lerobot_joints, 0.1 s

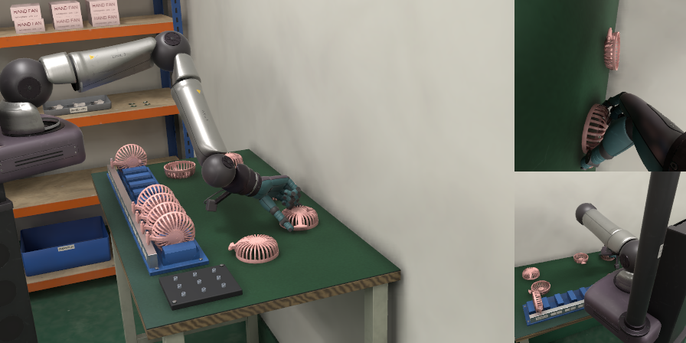R joints 13 84 -47 94 -28 -69 -9, 519 -389 795, 39 -63 -67, 85 52 2, 71, tips 16 -12 123, 15 104 124, 6 44 75, -10 40 66, -21 39 60. Torso joints 734. Base. Camera -436 -1461 1408, 58 74 -32, 77 -63 -5
{"j1.pos": 13.0, "j2.pos": 84.3, "j3.pos": -46.7, "j4.pos": 93.6, "j5.pos": -28.4, "j6.pos": -68.7, "j7.pos": -9.4, "grip.pos": 74, "thumb_x.pos": 15.6, "thumb_y.pos": -12.3, "thumb_z.pos": 123.0, "index_x.pos": 15.4, "index_y.pos": 104.2, "index_z.pos": 124.2, "middle_x.pos": 6.3, "middle_y.pos": 43.8, "middle_z.pos": 74.5, "ring_x.pos": -9.9, "ring_y.pos": 40.0, "ring_z.pos": 66.2, "little_x.pos": -21.3, "little_y.pos": 38.8, "little_z.pos": 60.1, "t1.pos": 734.3, "forward.pos": 0.0, "left.pos": 0.0, "turn_left.pos": 0.0}

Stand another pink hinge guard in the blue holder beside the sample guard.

{"j1.pos": 13.0, "j2.pos": 84.2, "j3.pos": -46.7, "j4.pos": 93.7, "j5.pos": -28.4, "j6.pos": -68.7, "j7.pos": -9.5, "grip.pos": 66, "thumb_x.pos": 15.6, "thumb_y.pos": -2.3, "thumb_z.pos": 123.9, "index_x.pos": 15.4, "index_y.pos": 99.2, "index_z.pos": 125.2, "middle_x.pos": 5.7, "middle_y.pos": 44.2, "middle_z.pos": 75.1, "ring_x.pos": -9.9, "ring_y.pos": 40.0, "ring_z.pos": 66.0, "little_x.pos": -21.1, "little_y.pos": 38.8, "little_z.pos": 60.1, "t1.pos": 734.3, "forward.pos": -0.3, "left.pos": -0.2, "turn_left.pos": 0.0}
